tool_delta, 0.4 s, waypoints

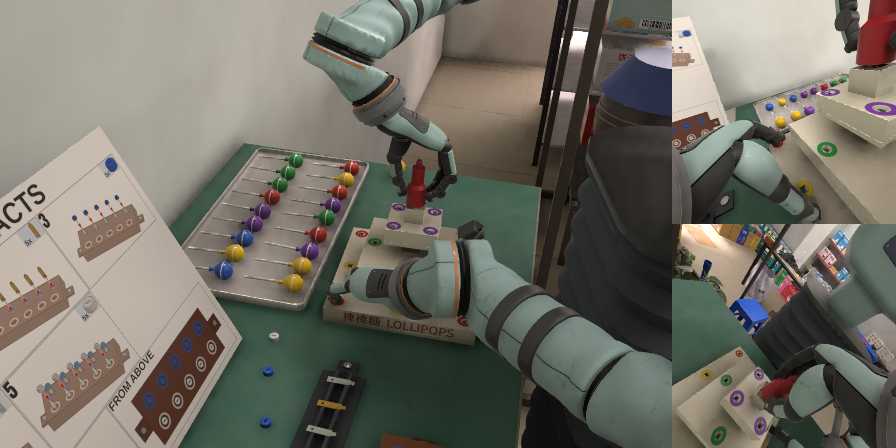R 111 444 779, 0 100 0, 99 0 -13, 22, tips 12 21 104, 20 55 105, 5 55 105. L 64 564 705, 13 84 53, 96 4 -29, 81, tips 14 10 103, 20 -88 105, 6 -90 106. Base. Camera 1398, 1 54 84, 100 -2 0

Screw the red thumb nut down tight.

R501499501499500603481t503523494i499492498m500490496 L497499503501499499490t496493501i500500500m497497500 B500500500
